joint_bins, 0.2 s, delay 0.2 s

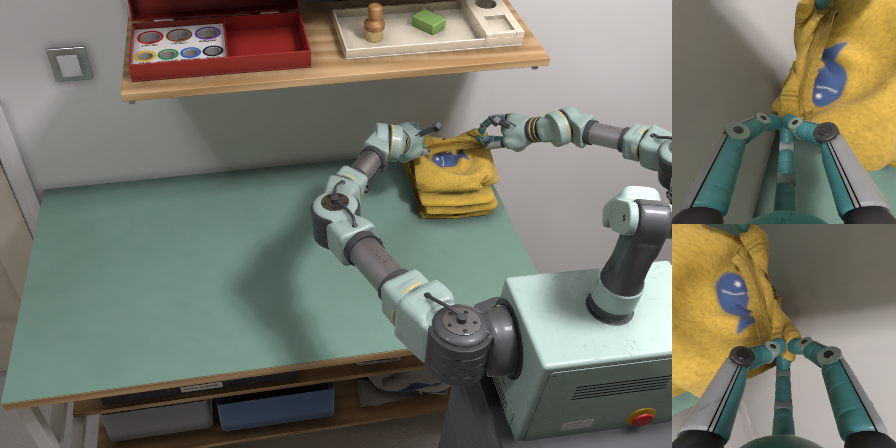R joints 95 23 -111 64 -82 22 -114, 779 -76 931, 66 50 -56, 72 -65 26, 2, tips 0 -6 147, 7 8 147, -9 4 146. L joints 84 27 -86 65 -105 38 -118, 776 94 931, 66 -51 -56, -72 -65 -25, 0, tips 0 6 147, 7 -7 146, -7 0 147. Torso joints 285. Base. Camera -551 503 1993, 70 -11 -70, -14 -99 1

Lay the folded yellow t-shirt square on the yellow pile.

122 125 135 119 132 129 113 59 128 128 128 128 128 128 128 128 128 125 125 131 120 133 124 116 63 128 128 128 128 128 128 128 128 128 128 128 128 128
